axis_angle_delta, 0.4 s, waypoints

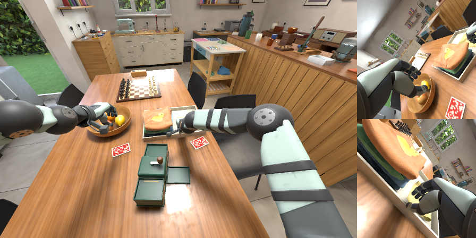R 632 -5 810, 17 3 -99, 97 18 17, 21, tips 13 23 104, 18 56 105, 3 57 106, -11 56 102. L 511 262 1000, 33 -3 -94, -94 7 -33, 29, tips 13 -19 104, 18 -60 106, 3 -60 105, -11 -60 102. Base. Head 0 42. Camera 138 2 1340, 74 0 -67, 0 -100 0

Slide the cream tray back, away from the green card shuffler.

right position: -0.1 0.0 -3.5; rotation: -0.03 0.99 0.13 0.5; gripper: 2.2; thumb: 0.0 0.0 0.0; index: 0.0 0.0 0.0; middle: 0.0 0.0 0.0; ring: 0.0 0.0 0.0
left position: 0.0 0.0 0.0; gripper: 2.9; thumb: 0.0 0.0 0.0; index: 0.0 -0.1 0.0; ring: 0.0 0.0 0.0
base: 0.0 0.0 0.0
head: 0.0 0.1
